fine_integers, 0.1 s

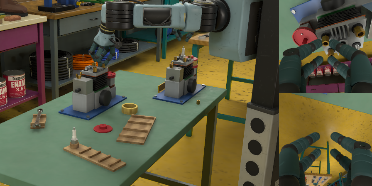R 548 -247 220, 16 -25 -96, 84 54 0, 19, tips 19 -18 131, 19 17 131, -19 17 131, -19 -17 131. L 531 293 187, 29 0 -96, 0 100 0, 10, tips 19 13 131, 19 -13 131, -19 -12 130, -19 12 130. Base. Camera -837 1414 648, 67 -67 -32, -69 -72 3
54762,-24670,21974,13796,25185,-2121,1869,1860,-1778,13098,1857,1712,13096,-1857,1726,13074,-1857,-1692,13126,53145,29315,18741,-34,28453,-15,1014,1861,1330,13060,1857,-1304,13085,-1857,-1195,13020,-1857,1190,13016,0,0,0

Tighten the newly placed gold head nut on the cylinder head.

54754,-24669,21979,13797,25187,-2118,1841,1861,-1784,13095,1857,1658,13100,-1857,1736,13069,-1857,-1712,13135,53100,28746,18765,4652,28115,-719,0,1861,582,12757,1857,-205,12613,-1857,-223,12625,-1857,198,12562,-5,0,-1
